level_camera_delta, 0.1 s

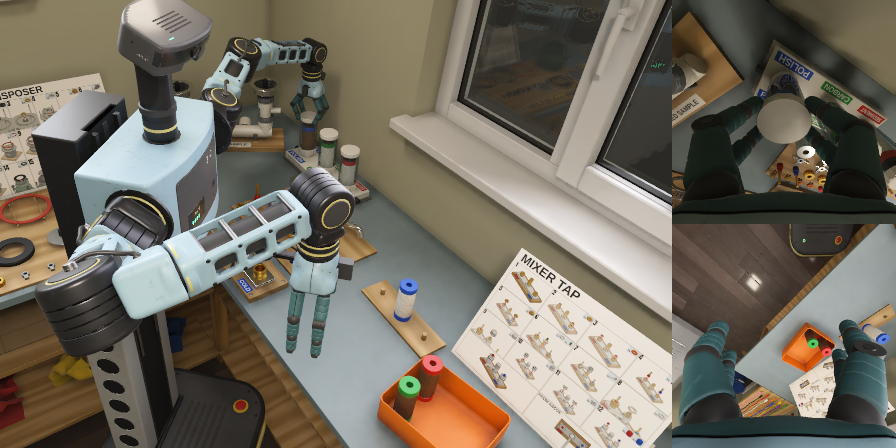R 16 659 591, 0 100 0, 17 0 98, 112, tips 19 -66 131, 19 66 131, -19 66 131, -19 -66 131. L -17 888 1655, 0 100 0, 90 0 -43, 41, tips 19 28 130, 19 -29 131, -19 -29 131, -19 29 131. Base. Camera 1061, 5 63 78, 100 -8 0

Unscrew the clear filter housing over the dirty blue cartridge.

R500500500 L501499499500428500485t499479493i500532487m500533487r500466486 B500500500
